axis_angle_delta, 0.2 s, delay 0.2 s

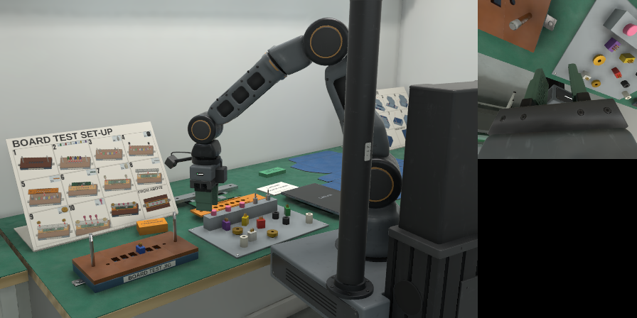R 327 286 925, 0 1 -100, 73 -68 -1, 36. Base. Camera -693 756 1322, 85 -47 -25, -48 -88 -1

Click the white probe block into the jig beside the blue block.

position: -0.3 -8.2 -2.6; rotation: -0.01 0.00 -1.00 25.6
base: 0.0 0.0 0.0
